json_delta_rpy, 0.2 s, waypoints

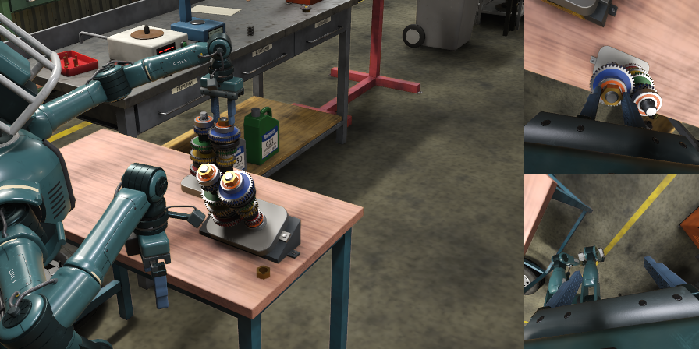R 279 -348 224, -1 0 -100, 0 -100 0, 110. L 602 322 234, 0 0 -100, -70 71 0, 36. Base. Camera 150 -1395 985, 27 84 -46, 95 -32 -2

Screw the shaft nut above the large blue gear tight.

{"right": {"position": {"x": -0.5, "y": 0.3, "z": 0.2}}, "left": {"position": {"x": -0.8, "y": -0.5, "z": 0.0}, "rotation": {"roll": 0.0, "pitch": 0.0, "yaw": -17.0}, "grip": 0.23}, "base": {"forward": -0.1, "left": 0.0, "turn_left": 0.0}}
